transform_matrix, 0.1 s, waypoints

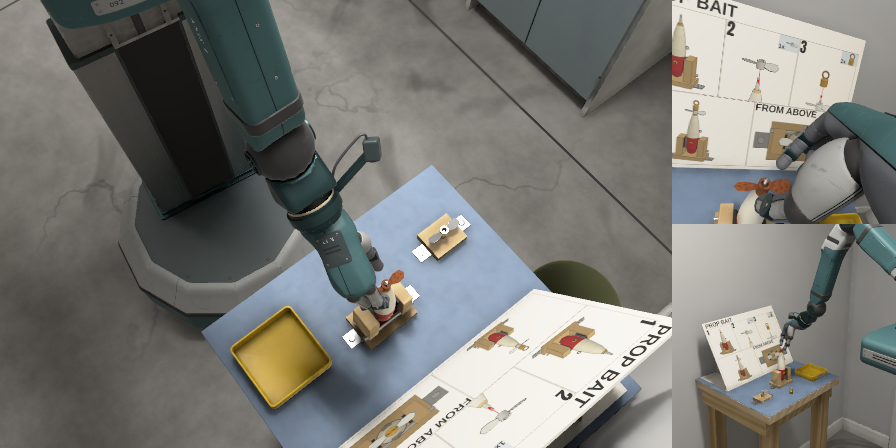R 603 98 179, 14 37 -92, 94 -35 0, 18, tips 15 24 125, 15 70 125, 6 43 74. Camera 821 -71 1022, -35 18 -92, 50 87 -2
matrix: 0.323 0.936 0.140 0.603 0.861 -0.352 0.367 0.098 0.392 0.002 -0.920 0.179; gripper: 0.018; thumb: 0.015 0.024 0.125; index: 0.015 0.070 0.125; middle: 0.006 0.043 0.074

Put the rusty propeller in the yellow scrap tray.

matrix: 0.316 0.939 0.136 0.606 0.864 -0.344 0.368 0.103 0.392 0.002 -0.920 0.165; index: 0.015 0.070 0.126; middle: 0.007 0.043 0.073
